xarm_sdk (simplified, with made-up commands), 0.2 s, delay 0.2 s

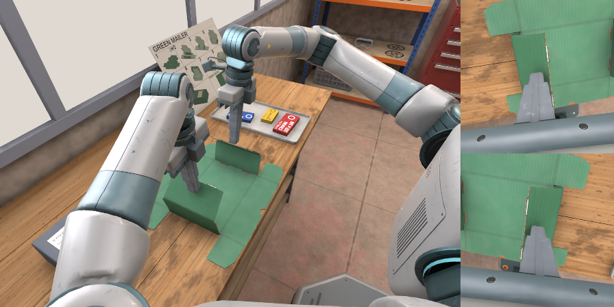R 579 -70 132, 0 12 -99, 1 -99 -12, 0. L 576 136 132, 0 -12 -99, 1 -99 12, 0. Base. Camera 294 458 606, 37 -65 -66, -87 -49 0
right.set_servo_cartesian([578.6, -70.3, 132.4, -173.3, -0.3, 0.7])
right.set_gripper_position(0)
left.set_servo_cartesian([576.1, 135.5, 132.4, 173.2, -0.1, 0.9])
left.set_gripper_position(0)
base.move(0.0, 0.0, 0.0)

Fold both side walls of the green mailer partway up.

right.set_servo_cartesian([578.5, -66.7, 130.1, -172.6, -0.1, 0.8])
left.set_servo_cartesian([576.6, 131.8, 130.2, 172.6, -0.1, 0.8])
left.set_gripper_position(1)
base.move(0.0, 0.1, 0.0)
